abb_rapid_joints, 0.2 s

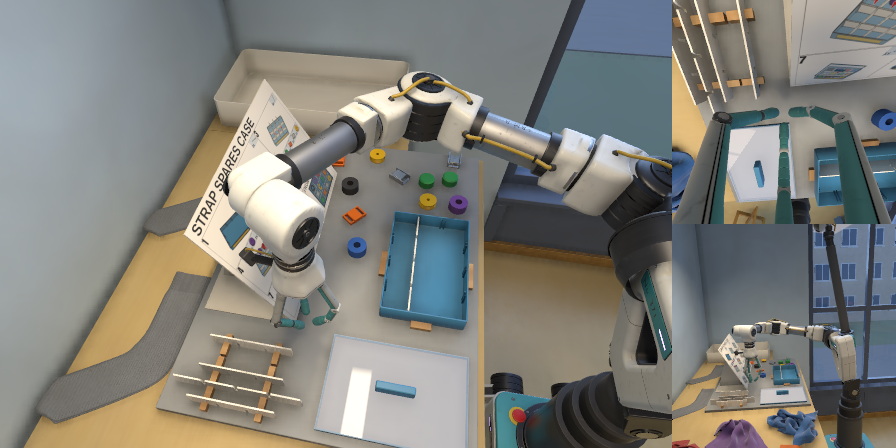R joints 108 23 -87 80 -84 98 5, 602 -8 91, -1 -1 -100, -60 -80 1, 17, tips 0 -15 200, 13 7 199, -13 8 199. Torso joints 203. Base. Camera 464 324 816, 14 -60 -79, -98 -18 -3
MoveAbsJ [108.5,22.7,-86.9,80.3,-84.4,97.5,4.9], vmax, fine, tool0;
g_MoveTo 17.3;
Set_thumb [0.0,-15.2,199.9];
Set_index [13.1,7.1,199.3];
Set_middle [-13.0,7.6,199.5];
Set_torso [203.2];
Set_base [0.0,0.0,0.0];

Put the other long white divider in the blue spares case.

MoveAbsJ [108.1,12.5,-87.2,64.7,-86.2,96.7,-15.7], vmax, fine, tool0;
g_MoveTo 16.7;
Set_thumb [0.0,-15.1,199.9];
Set_index [13.0,7.0,199.3];
Set_middle [-12.9,7.5,199.4];
